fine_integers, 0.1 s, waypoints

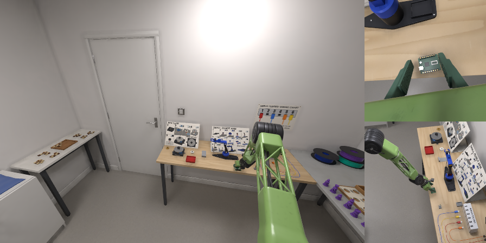R 1094 -147 35, 60 7 -80, 12 -99 0, 60. Base. Camera 30 211 970, 89 16 -42, 18 -98 0
109355,-14661,3528,-29377,-1837,-9800,6015,0,0,0

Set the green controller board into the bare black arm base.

109335,-14657,2632,-29427,-1800,-9789,6015,1,71,1
